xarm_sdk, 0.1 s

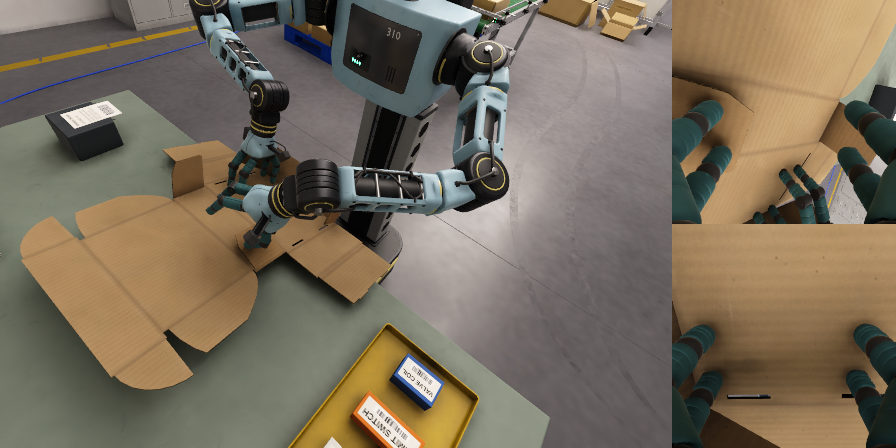R 440 -91 815, 28 0 -96, 96 2 28, 92, tips 19 -54 131, 19 55 131, -19 55 131, -19 -55 131. L 600 53 906, 25 -65 -72, 25 -67 70, 81, tips 19 48 131, 19 -49 131, -19 -47 131, -19 49 131. Base. Camera 833 415 1404, -56 -33 -76, -64 76 13
right.set_servo_cartesian([440.3, -91.5, 815.2, 163.5, 0.0, 91.0])
right.set_gripper_position(703)
right.move_thumb(19.0, -53.8, 131.1)
right.move_index(18.6, 54.8, 131.5)
right.move_middle(-18.6, 54.9, 131.3)
right.move_ring(-18.6, -54.5, 130.9)
left.set_servo_cartesian([599.8, 53.4, 905.6, 135.6, -0.3, 21.1])
left.set_gripper_position(613)
left.move_thumb(19.0, 48.2, 131.5)
left.move_index(18.6, -48.5, 130.8)
left.move_middle(-18.6, -47.3, 131.3)
left.move_ring(-18.6, 48.7, 131.1)
base.move(0.0, 0.0, 0.0)

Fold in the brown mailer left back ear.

right.set_servo_cartesian([442.4, -92.6, 806.8, 163.4, 0.2, 91.3])
right.set_gripper_position(711)
right.move_thumb(18.8, -53.9, 131.2)
right.move_index(18.6, 54.9, 131.7)
right.move_middle(-18.6, 54.9, 131.6)
right.move_ring(-18.6, -54.5, 131.2)
left.set_servo_cartesian([601.1, 53.1, 904.2, 135.6, -0.2, 21.1])
left.move_index(18.6, -48.5, 131.8)
left.move_middle(-18.6, -48.5, 131.3)
left.move_ring(-18.6, 49.0, 131.0)
base.move(0.0, -0.1, 0.0)
